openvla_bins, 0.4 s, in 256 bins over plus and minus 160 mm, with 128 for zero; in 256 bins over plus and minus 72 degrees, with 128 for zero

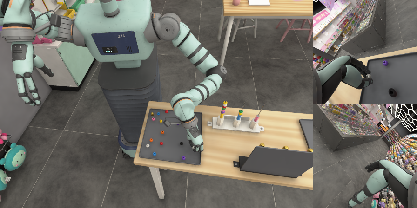R -291 -44 505, 9 62 78, -3 79 -62, 81, tips 13 -10 103, 18 89 104, 3 90 105. L 157 179 812, 9 62 78, -56 -62 55, 9, tips 13 -27 105, 20 -49 105, 6 -49 105. Base. Camera 1592, -9 -62 -78

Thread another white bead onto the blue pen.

128 128 128 128 128 128 255 128 128 128 128 128 128 128 128 128 157 78 96 129 133 135 21 128 128 128 128 128 128 128 128 128 128 128 128
